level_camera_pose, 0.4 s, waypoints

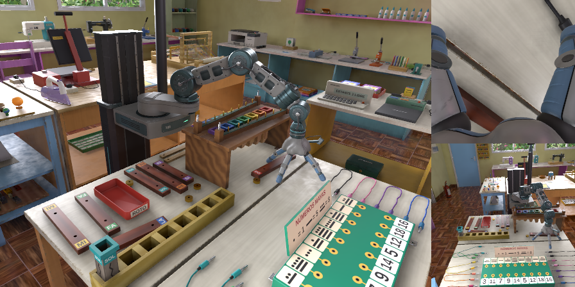R 354 630 1063, 6 100 -6, -67 0 -75, 160, tips 0 -122 139, 122 0 139, 0 122 139, -122 0 139. Base. Camera 642, 2 44 90, 100 -5 0
R588658516506600494433500425160t500500500i500500500m500500500r500500500 B500500500

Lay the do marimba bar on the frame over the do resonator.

R596657511509599492433500425160
